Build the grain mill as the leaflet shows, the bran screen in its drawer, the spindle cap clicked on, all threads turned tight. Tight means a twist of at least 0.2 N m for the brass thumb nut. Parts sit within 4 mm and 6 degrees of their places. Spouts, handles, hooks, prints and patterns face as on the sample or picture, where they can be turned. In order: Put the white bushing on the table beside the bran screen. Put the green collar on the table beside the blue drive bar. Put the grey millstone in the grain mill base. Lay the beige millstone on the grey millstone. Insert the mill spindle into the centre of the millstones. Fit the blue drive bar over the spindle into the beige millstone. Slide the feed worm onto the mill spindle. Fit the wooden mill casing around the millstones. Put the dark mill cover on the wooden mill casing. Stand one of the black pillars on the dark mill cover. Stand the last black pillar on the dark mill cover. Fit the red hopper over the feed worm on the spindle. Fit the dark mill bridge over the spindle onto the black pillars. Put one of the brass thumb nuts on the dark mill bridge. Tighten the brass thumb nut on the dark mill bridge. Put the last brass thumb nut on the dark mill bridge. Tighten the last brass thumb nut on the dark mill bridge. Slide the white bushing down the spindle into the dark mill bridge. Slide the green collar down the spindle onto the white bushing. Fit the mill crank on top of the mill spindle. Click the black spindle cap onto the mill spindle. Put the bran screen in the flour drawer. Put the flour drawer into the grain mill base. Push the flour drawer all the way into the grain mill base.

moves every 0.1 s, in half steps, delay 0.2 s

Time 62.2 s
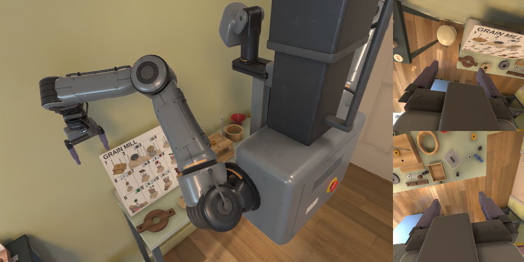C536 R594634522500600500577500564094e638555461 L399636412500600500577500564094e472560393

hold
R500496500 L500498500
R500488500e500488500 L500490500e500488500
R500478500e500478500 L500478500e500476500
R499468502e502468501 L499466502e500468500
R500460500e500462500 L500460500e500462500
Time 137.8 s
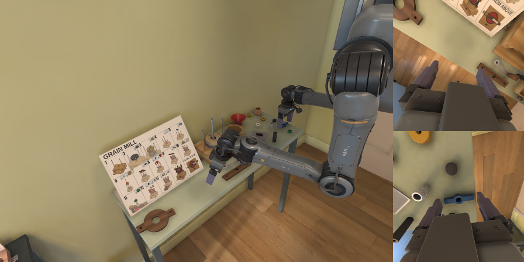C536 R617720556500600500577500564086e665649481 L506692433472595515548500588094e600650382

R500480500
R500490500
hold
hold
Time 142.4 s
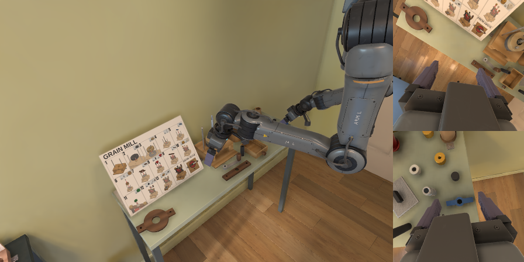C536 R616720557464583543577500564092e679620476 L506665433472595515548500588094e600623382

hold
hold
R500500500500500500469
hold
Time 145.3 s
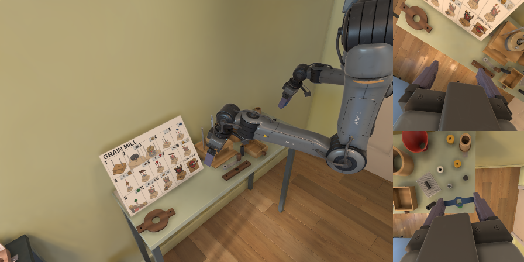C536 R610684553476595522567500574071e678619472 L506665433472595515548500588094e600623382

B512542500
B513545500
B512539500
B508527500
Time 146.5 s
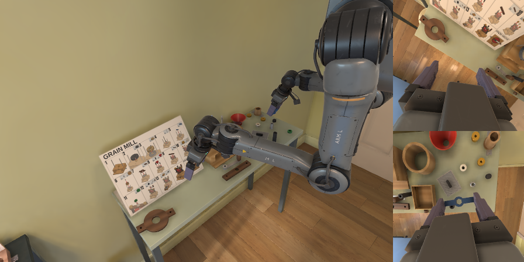C536 R592684537476595521567500574071e660619456 L487665417472595515548500588094e582623366

R470482485
R450468474
R434458465
R421452461
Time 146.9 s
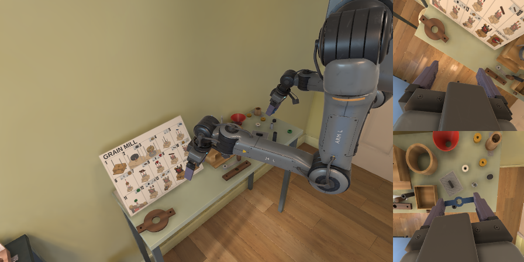C536 R587682534477595522567500574071e661619458 L487665417472595515548500588094e582623366

R417450459
R416448458
R417448457
R417448457
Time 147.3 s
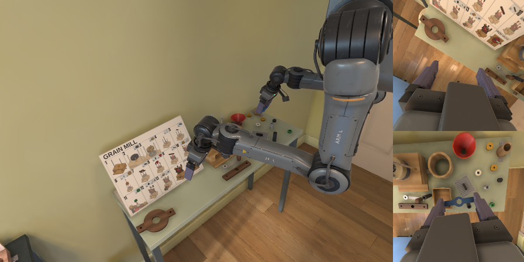C536 R570671526477595522567499574071e661621472 L487665417472595515548500588094e582623366

R417450457
R414452457
R411456460
R403470465503504506500
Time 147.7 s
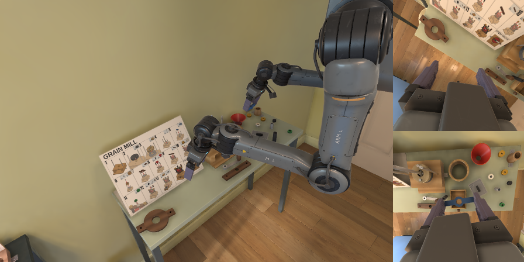C536 R551660516477595522567499574071e650622486 L487665417472595515548500588094e582623365

R396484473509508511500
R395500483516510515500
R395514491519512518500
R402520495516512518500
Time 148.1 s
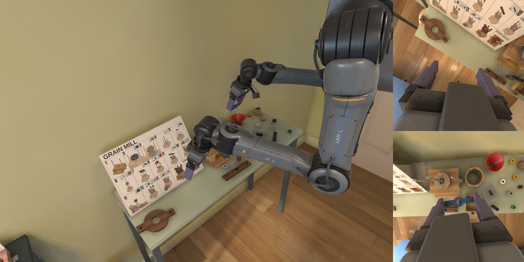C536 R529654509473592528570499571071e631618500 L487665417472595515548500588094e582623365

R414520495515510517500
R440520496510506513500
R469520498504502507500
R490514499
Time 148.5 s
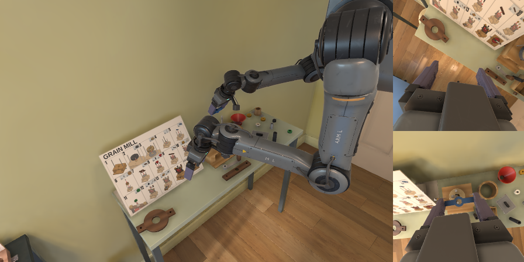C536 R509658508465584542576499565071e615611508 L487665417472595515548500588094e582623365

R497504500501500501500
hold
hold
hold
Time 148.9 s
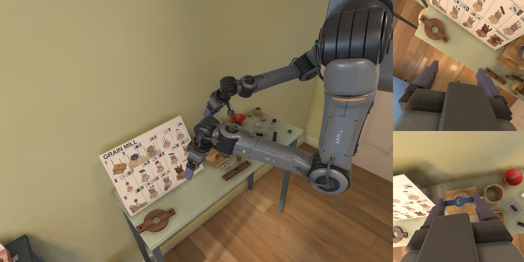C536 R507661508464583543577500564071e613611508 L487665417472595515548500588094e582623366

R500502500
R499504501499500499500
R500506500
R500508500
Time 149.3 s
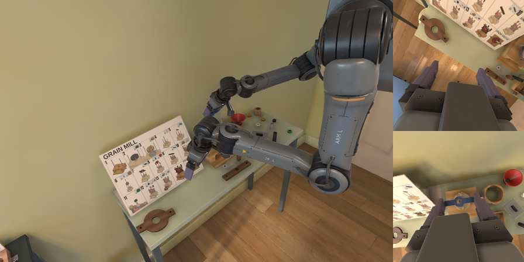C536 R507661508464583543577500564071e613611508 L487665417472595515548500588094e582623366

R500510500
R500512500
R500512500
R500510500
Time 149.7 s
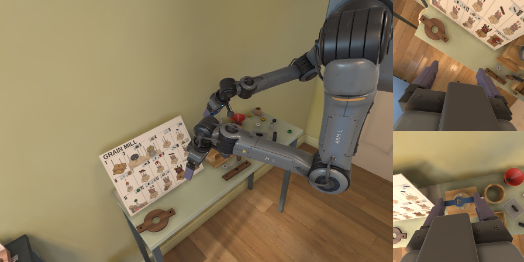C536 R507663508464583543577500564071e613612507 L487665417472595515548500588094e582623366

R500510500
R500510500
R500512500
R500512500
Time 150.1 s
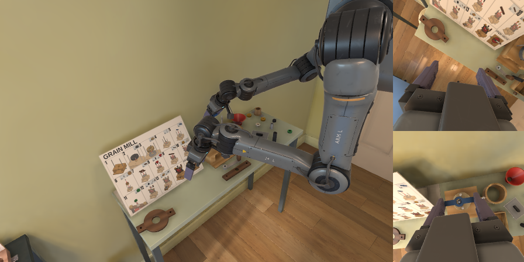C536 R507666508464583543577500564071e613612506 L487665417472595515548500588094e582623366

R501510499
R500510500
R500510500
hold
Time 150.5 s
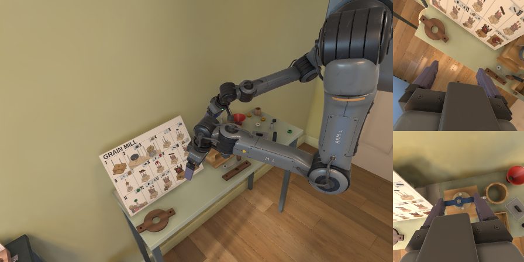C536 R507668508464583543577500564071e613612506 L487665417472595515548500588094e582623366

hold
hold
R499512501
R500526503
R500540500
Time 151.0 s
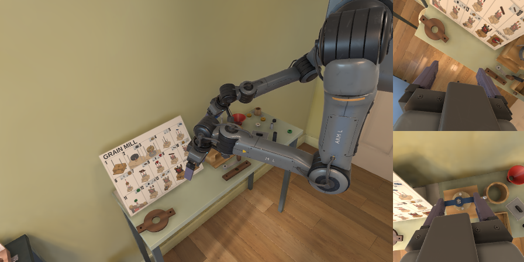C536 R507669508464583543577500564071e613612505 L487665417472595515548500588094e582623366

R501550499499500501500
R501554499
R500556500
R499556501
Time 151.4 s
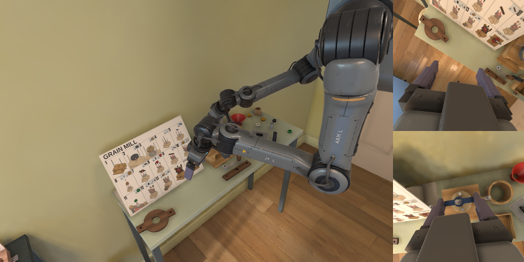C536 R507679508464583542577500564071e612613502 L487665417472595515548500588094e582623366

R500552500e484498488
R501540499e487498490
R500526500e490500490
R500514500e494500494
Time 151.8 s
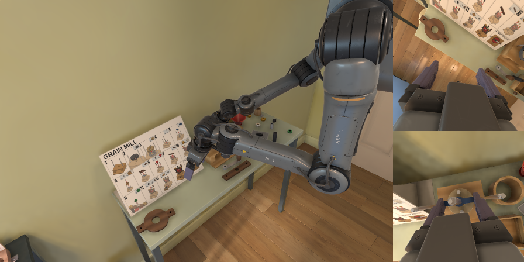C536 R507691508464583543577500564071e609613498 L487665417472595515548500588094e582623365

R500504500e499500499
hold
hold
hold
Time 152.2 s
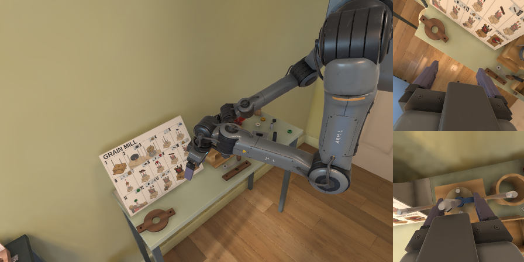C536 R507694508464583542577500564071e609613498 L487665417472595515548500588094e582623366

R500500500
R500502500
R499506499
R499510499
R500510500
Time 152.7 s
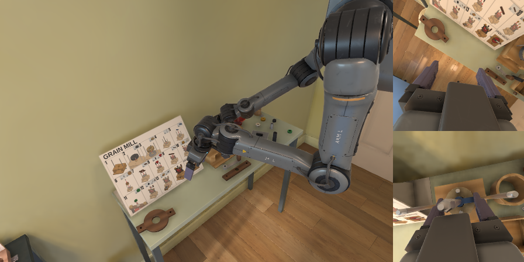C536 R507695508464583542577500564071e608613497 L487665417472595515548500588094e582623366

R501510501
R501510501
R500506500
hold
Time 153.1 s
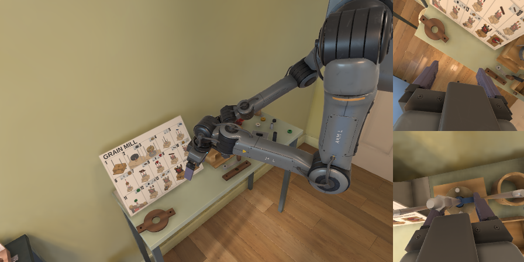C536 R507697508464583542577500564071e607613496 L487665417472595515548500588094e582623366

hold
hold
R500500500503500500515
hold
R499500499500500500500
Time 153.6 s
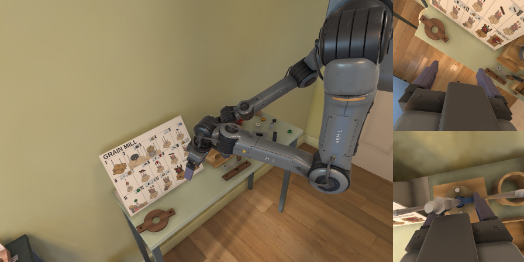C536 R507697508464583543577500564071e607613496 L487665417472595515548500588094e582623366

hold
hold
R501500499
hold
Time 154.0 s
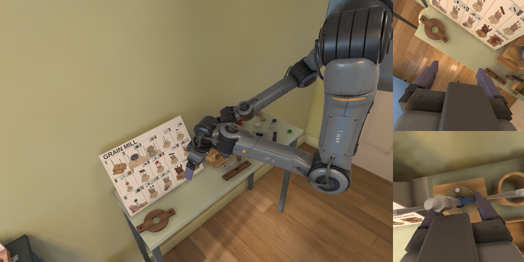C536 R507697508464583543577500564086e607613496 L487665417472595515548500588094e582623366

hold
R501500499
R510494490
R521488478500502500500
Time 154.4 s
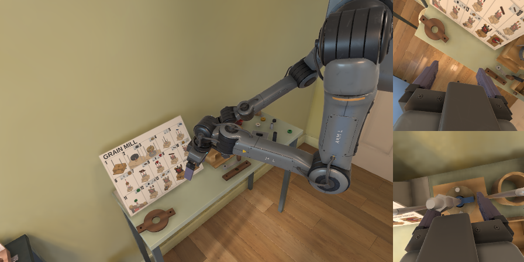C536 R507697508464583543577500564086e607613496 L487665417472595515548500588094e582623366

R539486479500504500500
R555484489500504500460
R573492517500510500460
R583498543501514501460
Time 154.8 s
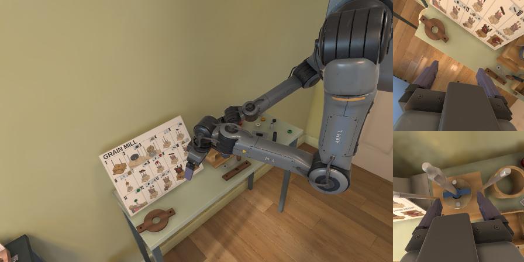C536 R515694504465583544578500563086e615615499 L487665417472595515548500588094e582623366

R588504556501516501500e570498545
R592506557501516499464
R592510557501516499500
R590514556501516501500
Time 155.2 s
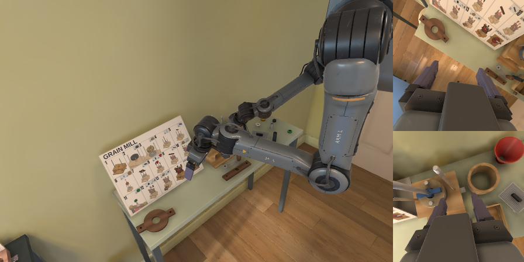C536 R534694515470582548585500553047e631615508 L487665417472595516548500588094e582623366

R590518556501516501500
R592518557501518501500
R592518557500518500500e563486518
R590518556501516499500
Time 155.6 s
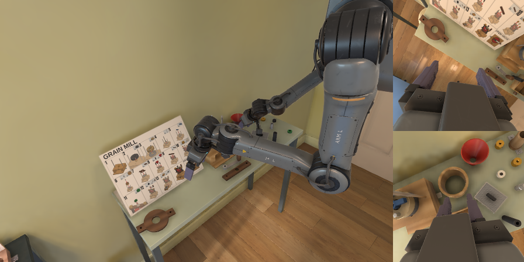C536 R555698527476582552591500542040e646614512 L487665417472595515548500588094e582623366

R590518556503516500500
R592518555501516501500
R592518555500516500500
R590518556500516500500e550478506
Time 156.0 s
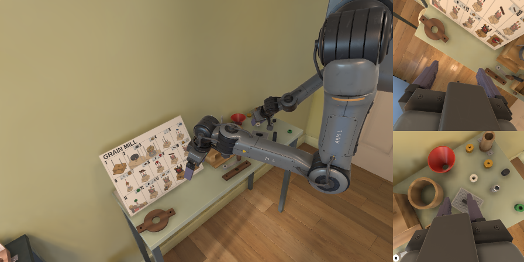C536 R575702540482581555595500530040e660610515 L487665417472595515548500588094e582623366

R583518552501514501500e543480508
R573516545503512500500e533486504
R547520526501510499500e517496497
R521524512e500504494
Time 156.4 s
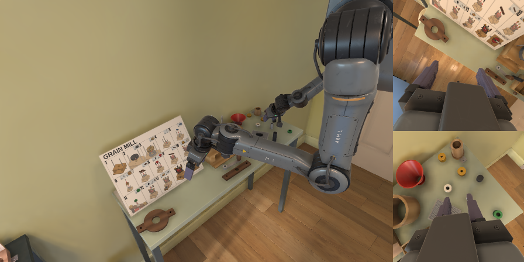C536 R594706551488581558598500520040e670606516 L487665417472595515548500588094e582623366

R507518504
hold
hold
hold
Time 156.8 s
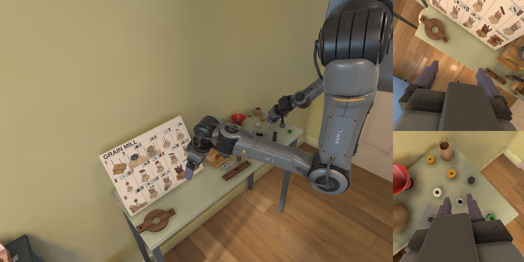C536 R597709553490581558598500517040e670606515 L487665417472595515548500588094e582623366

R499512499
R497524500
R499532499
R499534499
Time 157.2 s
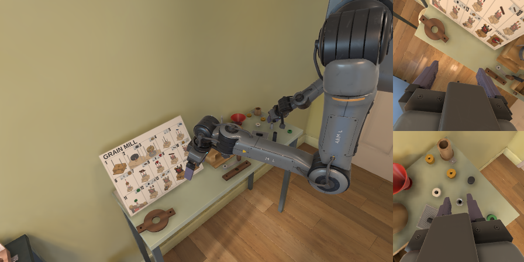C536 R597712553490581558598500517040e668608514 L487665417472595515548500588094e582623366

R500532500
R500526500499500501500
R501514499
hold
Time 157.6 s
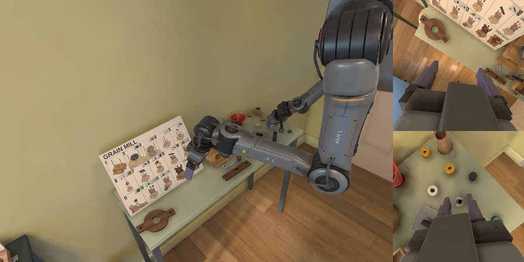C536 R597719553490581558598500517040e664611511 L487665417472595515548500588094e582623366

R500500500
R500500500500500500469
hold
hold
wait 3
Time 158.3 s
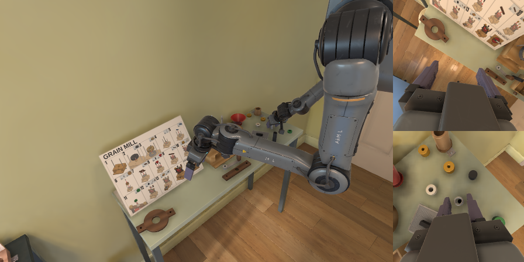C536 R597719553489581558598500517037e664611511 L487665417472595515548500588094e582623366

hold
hold
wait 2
R499482501
R497464500
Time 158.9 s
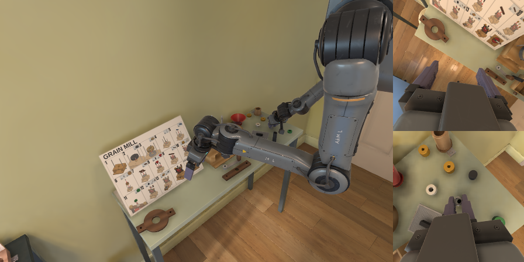C536 R597719553489581558598500517018e664611511 L487665417472595515548500588094e582623366

R490448496500498500500
R474438486500494500500e518478525
R449436476500488500500
R427440466500482500500
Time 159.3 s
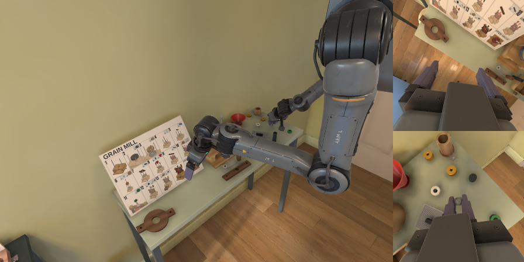C536 R595710552489581557598500519018e669607515 L487665417472595515548500588094e582623366

R416440461500478500500
R414440459500478500500
R414442459500478500500
R414442457500478500500e462500516
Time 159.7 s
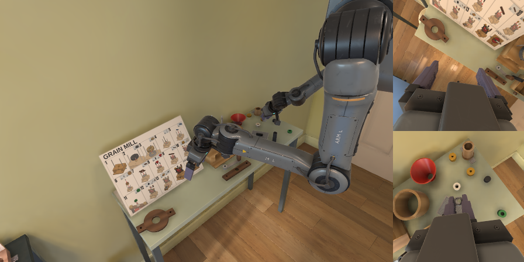C536 R579697544481581555595500533018e665606518 L487665417472595515548500588094e582623366

R416442458501478501500
R417440459501478501500
R417442457500478500500
R414442457500478500500
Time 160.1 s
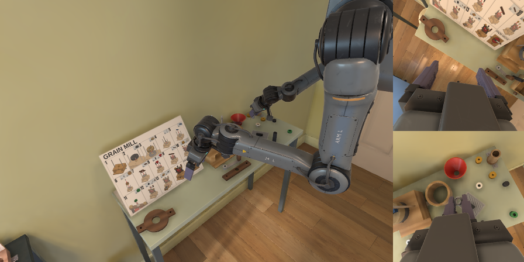C536 R560684535472581552588500548018e656607521 L487665417472595515548500588094e582623365

R416440458500478500500
R416440458500478500500
R416442458500480500500
R416442458500480500500
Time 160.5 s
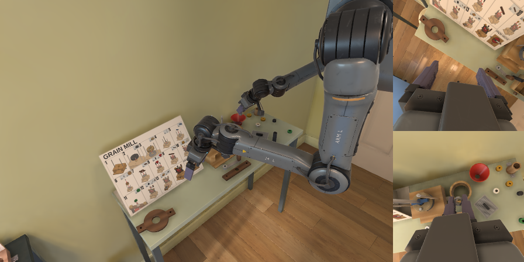C536 R541670525464581546578500562018e646609520 L487665417472595515548500588094e582623365

R414446457499478501500
R414456454499478501500
R416474455500480500500
R421490461500482500500
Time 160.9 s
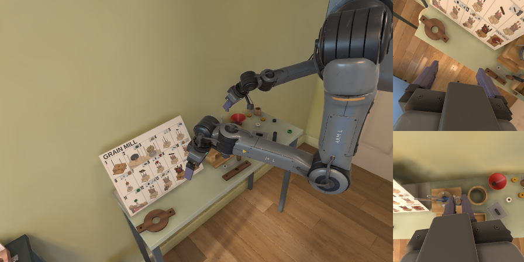C536 R522658515456581539567500574018e632613513 L487665417472595515548500588094e582623365

R444504472500488500500
R471512484500492500500
R490510493
hold
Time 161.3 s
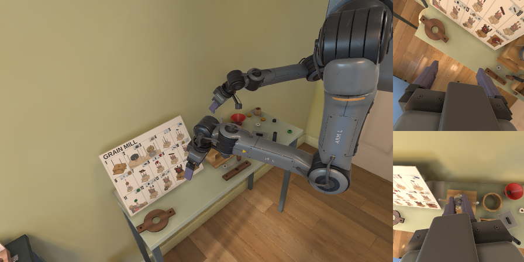C536 R507657508453581534558500581018e622613508 L487665417472595515548500588094e582623365

hold
R501500501
hold
hold
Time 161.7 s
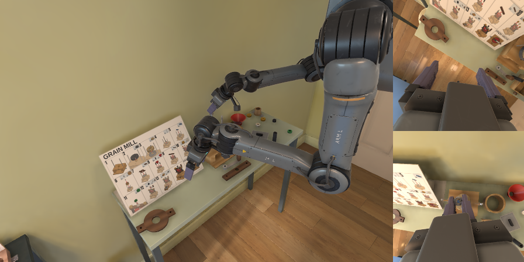C536 R507658507452581534557500582018e622613508 L487665417472595515548500588094e582623366

hold
R501502501
R501506501
R501510501
R500510500e497496509
R500510500e497496509
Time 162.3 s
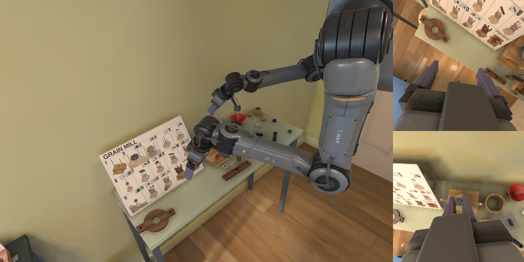C536 R507659508452581534557500582018e622613508 L487665417472595515548500588094e582623366

R499510501e499498504
R500512497
R500510500
R501510501
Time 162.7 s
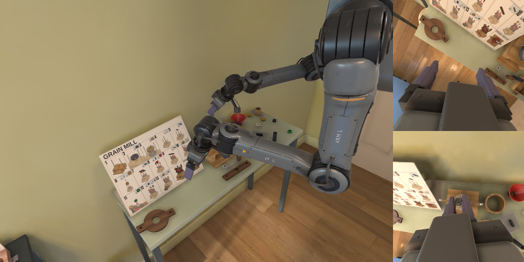C536 R507661508452581534557500582018e621613510 L487665417472595515548500588094e582623366

R500512500
R501512499
R499510499
R500510500
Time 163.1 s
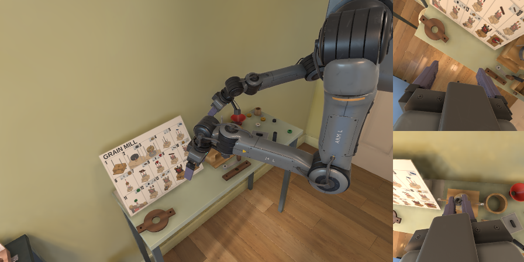C536 R507664508452581534557500582018e621613509 L487665417472595515548500588094e582623366

R500510500
R500508500
hold
hold
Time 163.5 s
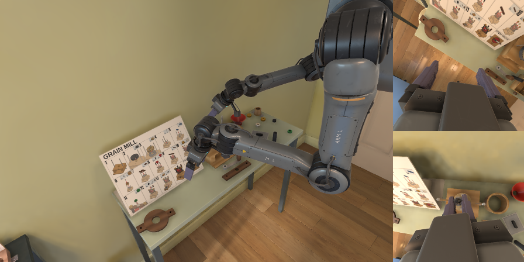C536 R507666508452581534557500582018e621613509 L487665417472595515548500588094e582623366

R500502500
R500512500
R500528500
R500546500
